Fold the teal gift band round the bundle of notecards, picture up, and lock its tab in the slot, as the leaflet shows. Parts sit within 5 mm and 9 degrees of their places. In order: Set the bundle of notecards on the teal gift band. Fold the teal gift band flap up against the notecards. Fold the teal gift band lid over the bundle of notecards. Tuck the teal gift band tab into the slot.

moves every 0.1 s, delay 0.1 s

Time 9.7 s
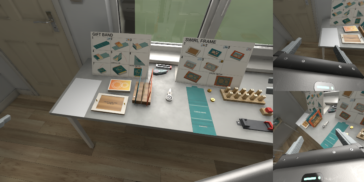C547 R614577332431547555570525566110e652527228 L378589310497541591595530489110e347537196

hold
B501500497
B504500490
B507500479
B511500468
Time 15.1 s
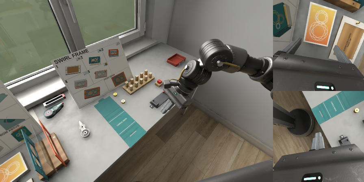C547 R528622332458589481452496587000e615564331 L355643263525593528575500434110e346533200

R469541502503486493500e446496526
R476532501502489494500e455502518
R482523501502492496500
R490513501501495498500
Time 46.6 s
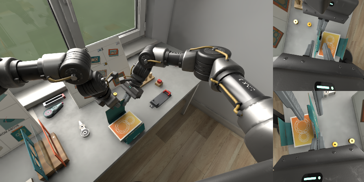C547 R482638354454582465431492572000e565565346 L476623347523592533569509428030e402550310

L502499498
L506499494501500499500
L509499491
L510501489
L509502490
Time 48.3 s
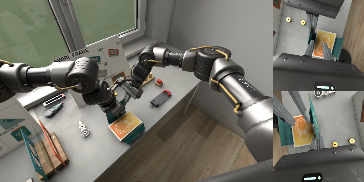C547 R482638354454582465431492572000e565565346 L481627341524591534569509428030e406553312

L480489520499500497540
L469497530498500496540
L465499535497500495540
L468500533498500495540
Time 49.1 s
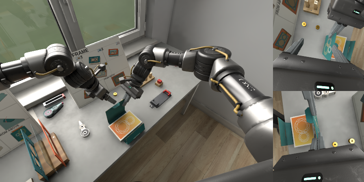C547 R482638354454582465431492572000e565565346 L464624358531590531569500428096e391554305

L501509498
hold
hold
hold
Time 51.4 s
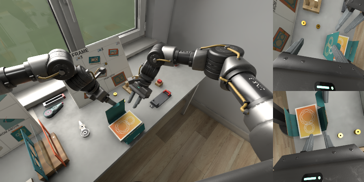C547 R496638353458584466431495572040e574563346 L464627357532590531569500428096e391557305

R539504458502500495540 L505503494496500497500
R539504458501500495528 L509507490492500495500
R539504458501500495500 L513510486489500493500
R539504458501500495500e536499486 L516513483486500491500
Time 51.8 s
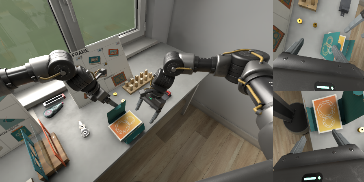C547 R511640337464588469431497572090e592564342 L467629355536590524569492428096e391558305

R540504457501500495500e535497485 L518516481486500489500
R534506458501500495500 L517518482486500488500
R517512459502500495500 L514519485488500488500
R496518462502500495500 L511520488489500489500
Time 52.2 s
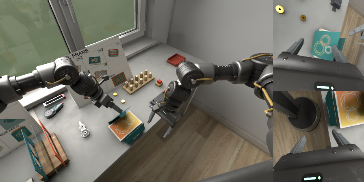C547 R526643320470591472431499572090e605565337 L474636348549587507566468432096e392566305

R477523466503500496500 L508523490491500491500
R468525471503500497500 L507526492493500493500
R468524479502500498500 L505526494494500494500
R474520489501500498500 L504521496495500495500
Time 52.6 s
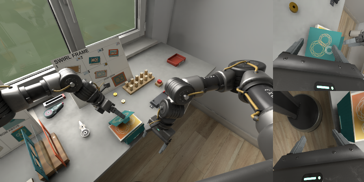C547 R518652307474593475431500572090e595573339 L477645344559580497561453437096e394575303

R482514500 L503513497
R488508506 L503505497
L504501496
R498501502 L505500495
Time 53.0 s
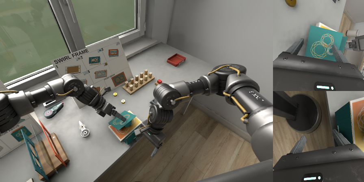C547 R511657307476594476431501572090e584579341 L478650343562578494560448438096e395579302

L506499494
L506498494
L505496495498500498500
R500499500 L503494496497500497500
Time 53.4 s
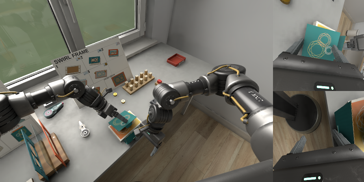C547 R510657307476594476431501572090e584579341 L481649341562578494560448438096e395580302

R499497501 L502492497
R498496503 L503492497498500498500
R496494504 L504494497498500498500
R495495505501500500500 L503496496
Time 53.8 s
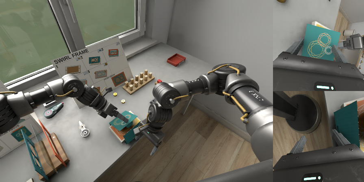C547 R510656308476594476431501572090e584578341 L482647340565576492558444441096e395580302

R494498506502500502500 L503499496502500501500
R494501506503500503500 L503500496505500504497
R495502505503500503500 L504502496508500508500
R497503504 L504503497510501510500
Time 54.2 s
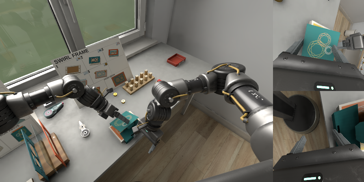C547 R508656310474594478431497572090e583578341 L483647338562578495560448439095e394580302

R498503502501500501500 L503505497510501510496
L502505498510500509492
L501504499509500509500
L500503500508500508500
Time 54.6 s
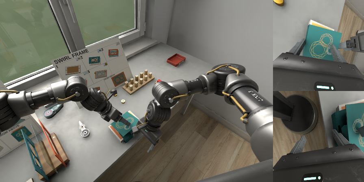C547 R507656311472594480431495572090e583578341 L484648337551586506565466432086e396578303

R500501500500500500500
hold
R500501500
hold
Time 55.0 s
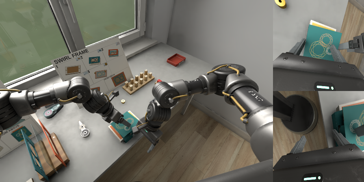C547 R507656311472594480431495572090e583579341 L484649337546588510567473431085e397577304

hold
L500502499503500502500
L500503499505500505500
L501504499507500507500
L501503500507500507500
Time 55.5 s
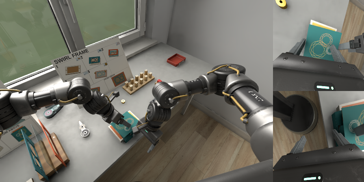C547 R507656311472594480431495572090e584579341 L484650337543589514568478430086e398577305

L501503499506500506500
L500503499505500504500
L501504499504500504500
L501504499504500503500
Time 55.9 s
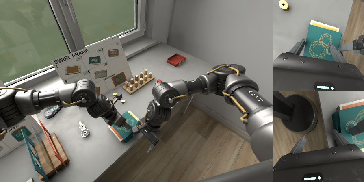C547 R507656311472594480431495572090e583579341 L484651337536591521569490428086e401576306

L501502500502500502500
L500502500
hold
hold
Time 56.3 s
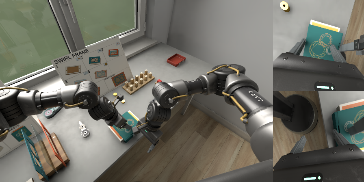C547 R507657311472594480431495572090e583579341 L484651337533591524569494428086e402576307

L497495494501500502511
L493489488502500504525
L484490477501501505500
L477496470499501505500
L476501471499500505500e487494496
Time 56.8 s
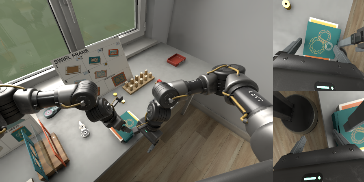C547 R507657311472594480431495572090e583579341 L481648332530592525569498428110e401574307

L481502478499500504500e491493498
L488502487
L495501493
hold
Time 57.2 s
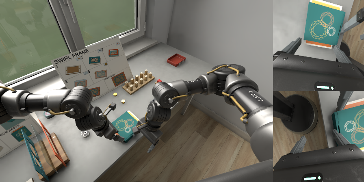C547 R507657311472594480431495572090e583579341 L474649323525594524569500428110e397571306

hold
hold
hold
L499506498500499500500
L498513496500498500500
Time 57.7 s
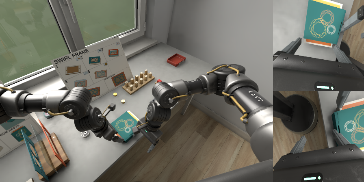C547 R507656311472594480431495572090e583579341 L473649322525594524569500428110e396571305

L498518496
L499516499
L499511499
hold
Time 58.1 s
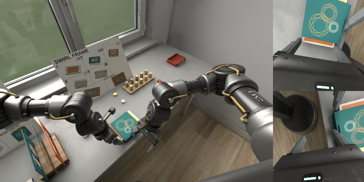C547 R507656311472594480431495572090e583579341 L473655321524594524570500429110e396576304

hold
L500500500500500500482
hold
hold
hold
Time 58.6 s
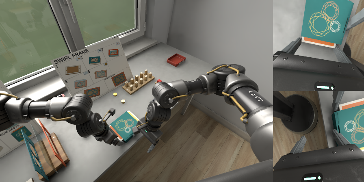C547 R507656311472594480431495572090e583579341 L472656321524594524570500429110e396577304

hold
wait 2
L501499499
R499500501
L502500498
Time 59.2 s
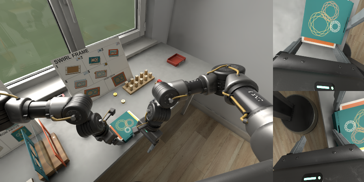C547 R507657311472594480431495572090e583579341 L473656321524594524570500429104e396577304

R499500501 L502500498
hold
hold
hold
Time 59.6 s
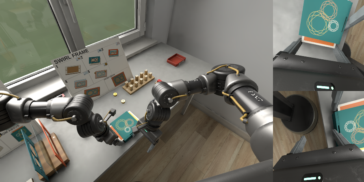C547 R507657311472594480431495572090e583579341 L473656321524594524570500429104e396577304

L500499500500500500510
hold
hold
L500500500
hold
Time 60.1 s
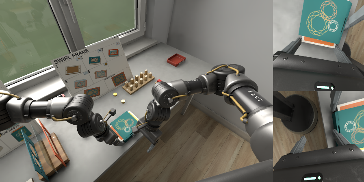C547 R507657311472594480431495572090e583579341 L473656321524594524570500429110e397577304

hold
R502493498 L499495499
R507482494 L497487497
R513471497 L496478497
R518465507499500499500e518469503 L497474497
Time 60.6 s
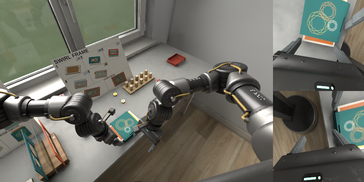C547 R508652310472594480431495572090e584577341 L472653320524594524570500429110e396576304

R522465521497500498500e523464501 L498471499500501500500
R523468533496500498500 L499468501
R521475536 L500469502501501499500e498469505
R517481530498500499500 L501473502e500466505
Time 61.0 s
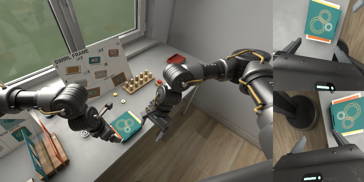C547 R517639319474594477431499572090e593564342 L472641320525594525570500428110e395567306

R512487520 L500482501e502473503
R505493509499500500500 L500491501
hold
hold
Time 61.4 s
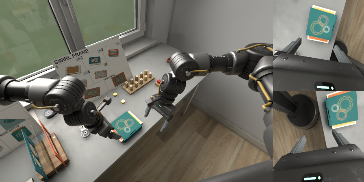C547 R521635326474593475431500572090e598559341 L472635320526593525570500428110e395557307

hold
hold
hold
hold
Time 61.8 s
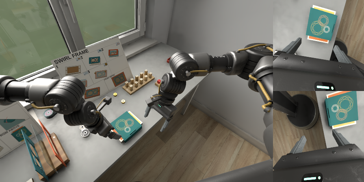C547 R521635326474593475431500572090e598559341 L472635320526593525570500428110e395557307

hold
hold
hold
hold
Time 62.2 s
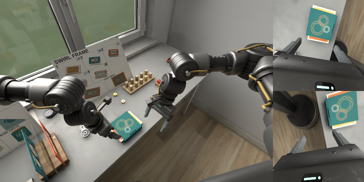C547 R521635326474593475431500572090e598559340 L472635320526593525570500428110e395557307

done
